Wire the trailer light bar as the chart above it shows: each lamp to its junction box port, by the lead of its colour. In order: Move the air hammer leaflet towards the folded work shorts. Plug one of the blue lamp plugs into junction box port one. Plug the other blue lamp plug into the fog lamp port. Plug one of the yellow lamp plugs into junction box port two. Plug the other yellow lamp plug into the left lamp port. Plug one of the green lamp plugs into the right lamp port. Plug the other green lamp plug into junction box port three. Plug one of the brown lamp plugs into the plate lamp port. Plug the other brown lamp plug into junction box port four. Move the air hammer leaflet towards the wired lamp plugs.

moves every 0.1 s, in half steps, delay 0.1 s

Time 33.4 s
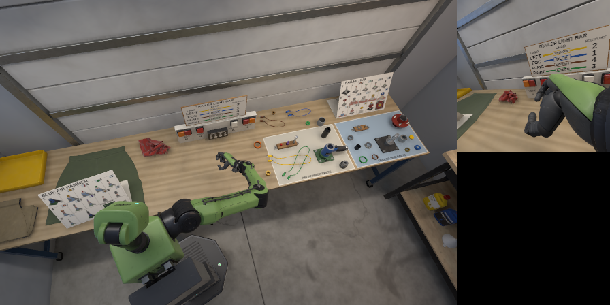C563 R481832405423564497482484597016t517525606i517569607m506544574r490540566e529760328

B500500412
B500500412
B500500411
B500500410
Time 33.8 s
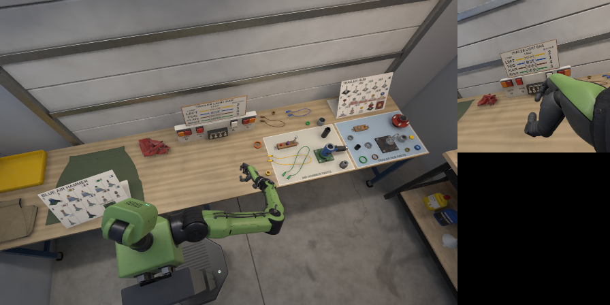C563 R515832386425564516507484598016t517525606i517569607m506544574r490540566e541760300

R500500500 B500500409
B500500409
B500500408
B500500408
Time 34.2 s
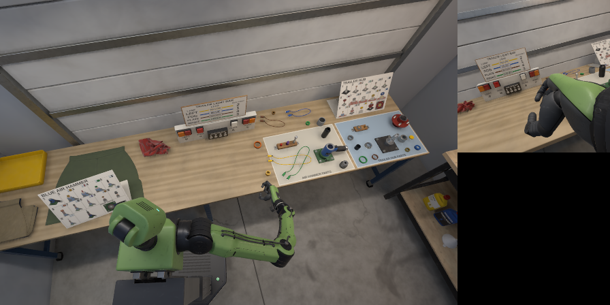C563 R543832359432564535533484593016t517525606i517569607m506544574r490540566e546760269

B500500409
B500500410
B500500410
B500500410
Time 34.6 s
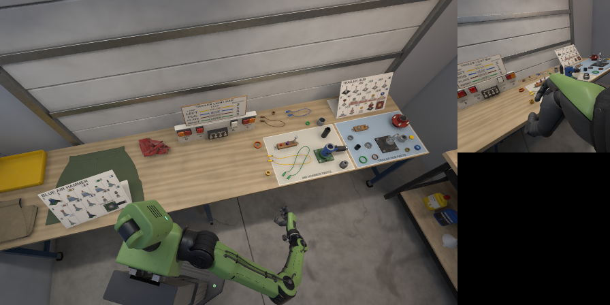C563 R564832325444564552556484581016t517525606i517569607m506544574r490540566e543760237

B499500411
B499500412
B500500414
B500500415
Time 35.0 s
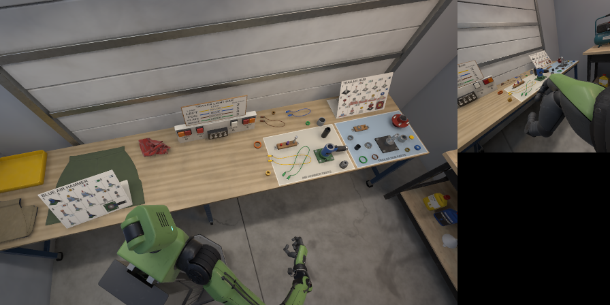C563 R574832287459564565575484564016t517525606i517569607m506544574r490540566e531760208

B500500417
B500500419
B500500421
B500500422
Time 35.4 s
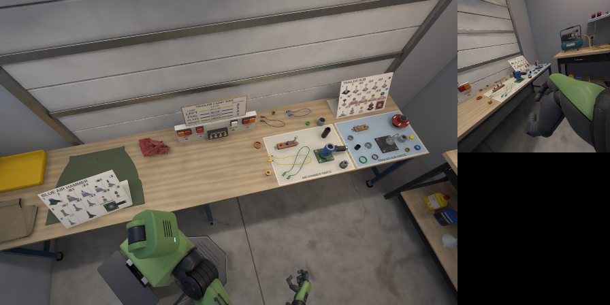C563 R575832251476564573589484543016t517525606i517569607m506544574r490540566e514760185

B500500425
B500500427
B500500430
B500500433
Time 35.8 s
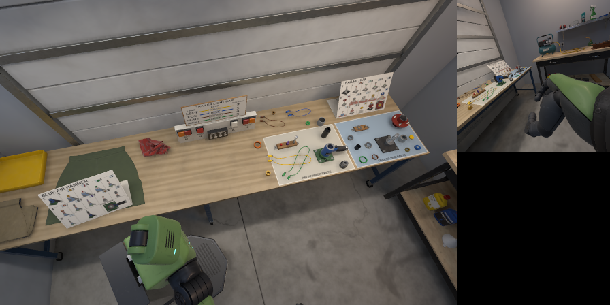C563 R568832218493564576596484523016t517525606i517569607m506544574r490540566e494760167

R500500502 B500500436
B500500438
B500500441
R500498502 B500500444
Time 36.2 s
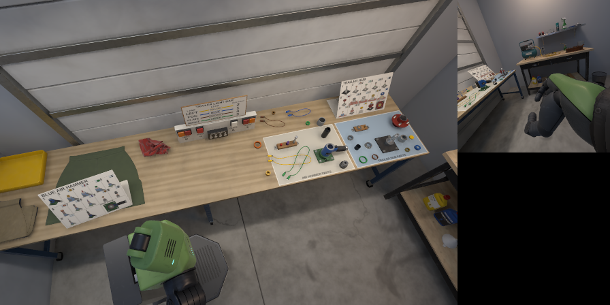C563 R558832195506564576598484506016t517525606i517569607m506544574r490540566e474760156

B500500448
B500500452
B500500455
R501500502 B500500458
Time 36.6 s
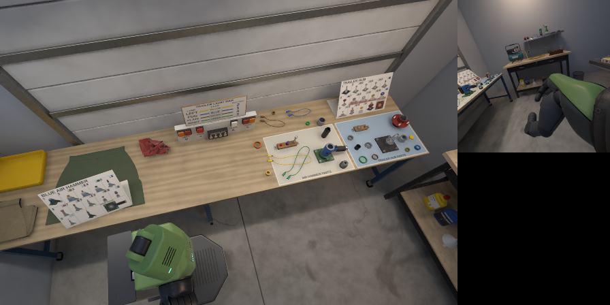C563 R543832173519564574598484489016t517525606i517569607m506544574r490540566e457760150

B500500462
B500500466
B500500469
R501500502 B500500473
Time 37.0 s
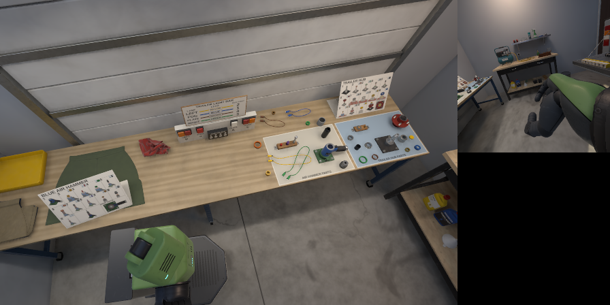C563 R533832162527564572596484479016t517525606i517569607m506544574r490540566e443760147

B500500477
B500500481
B500500485
R501500502 B500500489
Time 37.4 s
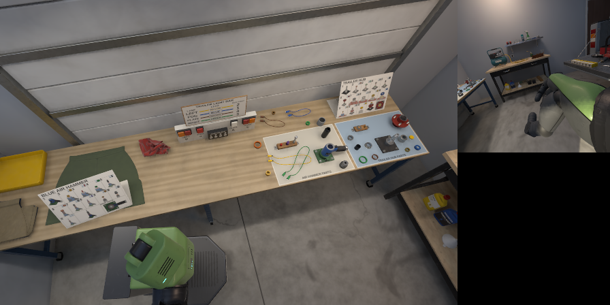C563 R525832154532564570594484471016t517525606i517569607m506544574r490540566e435760146

B500500493
hold
B502500501
B507500504
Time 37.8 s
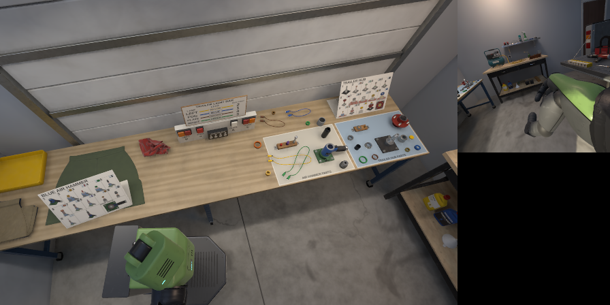C563 R522832152534564569594484469016t517525606i517569607m506544574r490540566e432760146

B513500507
B519500510
B525500514
B530500517
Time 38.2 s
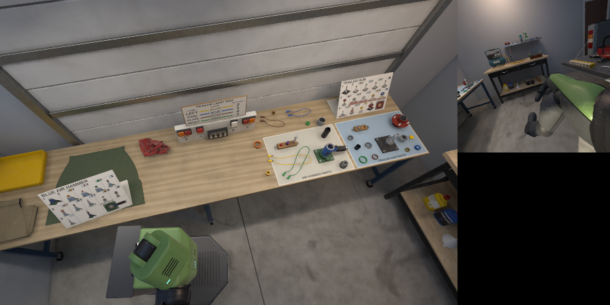C563 R528832153533564569594483470016t517525606i517569607m506544574r490540566e439760147

B535500520
B540501522
R504498503 B545501525
R504500503 B549501526
